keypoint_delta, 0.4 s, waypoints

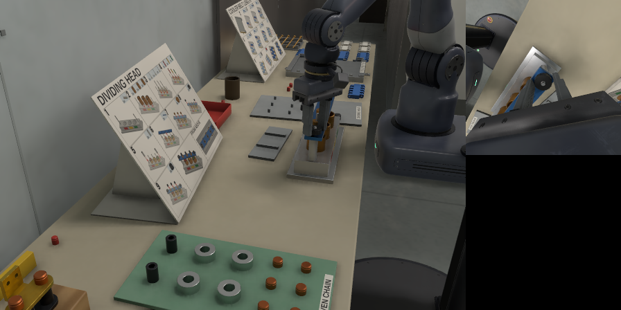R 184 422 960, 0 100 0, -79 0 -61, 38. Base. Camera 551, 0 46 89, 100 1 0

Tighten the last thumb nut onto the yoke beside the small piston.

R500500500455500523545501477
